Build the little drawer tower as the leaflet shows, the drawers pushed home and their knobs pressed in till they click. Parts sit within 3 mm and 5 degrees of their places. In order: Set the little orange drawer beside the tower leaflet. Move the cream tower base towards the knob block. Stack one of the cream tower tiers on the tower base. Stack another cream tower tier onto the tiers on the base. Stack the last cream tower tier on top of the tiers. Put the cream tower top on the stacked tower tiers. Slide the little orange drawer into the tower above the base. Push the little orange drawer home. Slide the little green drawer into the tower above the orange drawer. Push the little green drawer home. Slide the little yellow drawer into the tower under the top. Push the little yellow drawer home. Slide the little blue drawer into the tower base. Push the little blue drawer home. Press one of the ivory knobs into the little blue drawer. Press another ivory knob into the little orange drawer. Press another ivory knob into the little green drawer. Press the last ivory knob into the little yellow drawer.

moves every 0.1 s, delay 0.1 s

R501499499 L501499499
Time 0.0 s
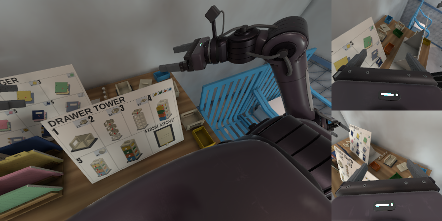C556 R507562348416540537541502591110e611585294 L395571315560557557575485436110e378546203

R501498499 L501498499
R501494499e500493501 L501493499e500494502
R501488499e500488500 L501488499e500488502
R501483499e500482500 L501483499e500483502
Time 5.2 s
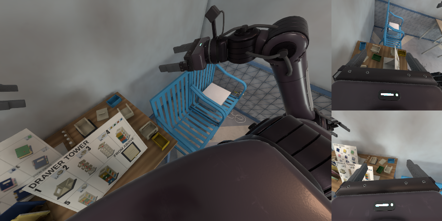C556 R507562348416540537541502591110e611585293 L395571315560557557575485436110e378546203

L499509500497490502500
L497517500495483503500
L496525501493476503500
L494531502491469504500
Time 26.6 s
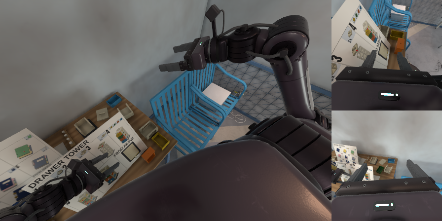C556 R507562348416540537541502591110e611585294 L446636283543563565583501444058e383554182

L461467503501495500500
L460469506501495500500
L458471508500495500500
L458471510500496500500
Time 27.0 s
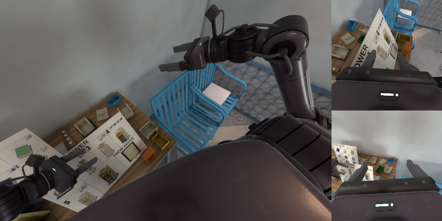C556 R507562348416540537541502591110e611584294 L431624284539562568587501450058e390549169

L457473511500496500500
L458474512501495500500
L460474512501495500500
L463476510500496500500
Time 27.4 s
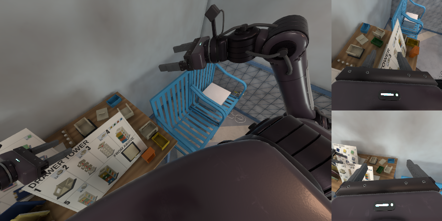C556 R507562348416540537541502591110e611584294 L410610290534562571590500457058e392549167

L471481508500497500500
L481488505
L492493502501499500500
hold
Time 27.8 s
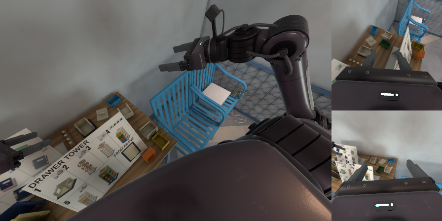C556 R507562348416540537541502591110e611584294 L397602294531562572592500461058e390549169

L501499499
hold
hold
hold
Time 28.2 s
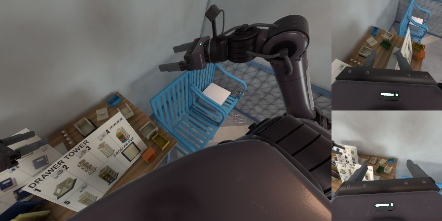C556 R507562348416540537541502591110e611584294 L396601294530561573592500462058e390549169

L501500500
hold
L501500499
hold
hold
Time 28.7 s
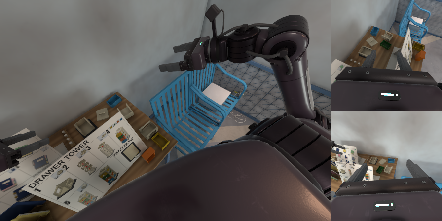C556 R507562348416540537541502591110e611584294 L396602294530561573592500462058e390549169

hold
B500501503
B500504511
B500508523
B500513535
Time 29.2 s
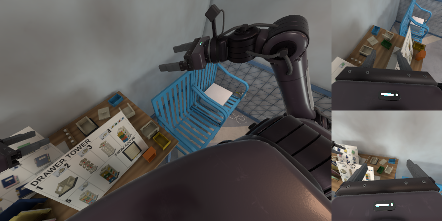C556 R506562348416540537541502591110e611584293 L396602294530561573592500462058e389549170

B499517546
B499521555
B499523563
L500499498500500500500 B498525570
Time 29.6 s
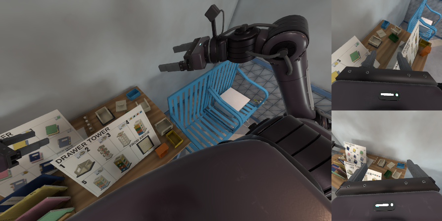C556 R506562348416540537541502591110e611584294 L396602294530561573592500462058e390549168

L501499499 B498527574
B498528576
B498528576
B498527574
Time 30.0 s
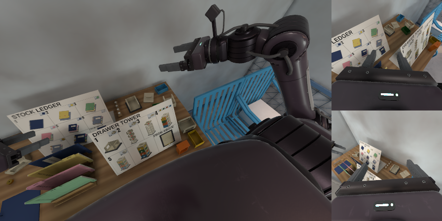C556 R507562348416540537541502591110e614585291 L396602294530562573592500462058e390549173

B498526570
B499524565
B499521558
B499517549
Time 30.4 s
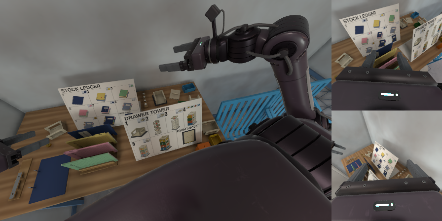C556 R507562348416540537541502591110e612585294 L396602294530561573592500462058e391549169

B499513538
B500510527
B500506515
hold
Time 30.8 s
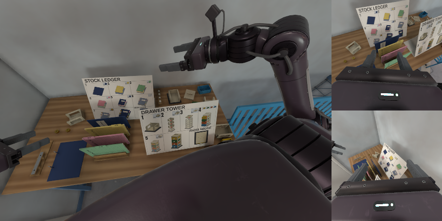C556 R507562348416540537541502591110e612585294 L396602295530561573592500462058e391549171

hold
hold
hold
hold
